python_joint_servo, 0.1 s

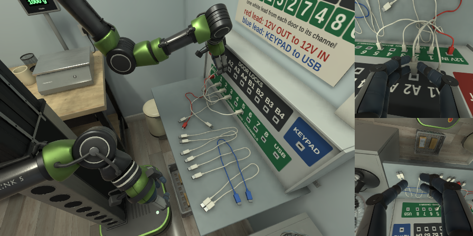R joints -9 -51 140 -42 -71 -77, 250 -262 166, 36 8 -93, -21 98 0, 23, tips 0 -21 146, 12 20 147, -12 20 147. L joints -16 20 93 -38 -103 -84, 619 132 217, 26 -11 -96, 8 99 -9, 10, tips 0 14 144, 12 -14 146, -12 -13 147. Torso joints 822. Base. Camera 267 -428 657, 16 62 -76, 95 -31 -5
right.servo_j([-0.165, -0.889, 2.440, -0.730, -1.241, -1.342])
right.gripper.move(0.023)
right.move_thumb(0.000, -0.021, 0.146)
right.move_index(0.012, 0.020, 0.147)
right.move_middle(-0.012, 0.020, 0.147)
left.servo_j([-0.275, 0.342, 1.620, -0.666, -1.793, -1.471])
left.gripper.move(0.010)
left.move_thumb(0.000, 0.014, 0.144)
left.move_index(0.012, -0.014, 0.146)
left.move_middle(-0.012, -0.013, 0.147)
torso.move(0.822)
base.move(0.000, 0.000, 0.000)

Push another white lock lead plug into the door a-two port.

right.servo_j([-0.167, -0.892, 2.441, -0.730, -1.240, -1.340])
left.servo_j([-0.277, 0.375, 1.565, -0.676, -1.793, -1.483])
left.gripper.move(0.000)
left.move_thumb(0.000, 0.001, 0.139)
left.move_index(0.012, -0.003, 0.142)
left.move_middle(-0.012, -0.001, 0.142)
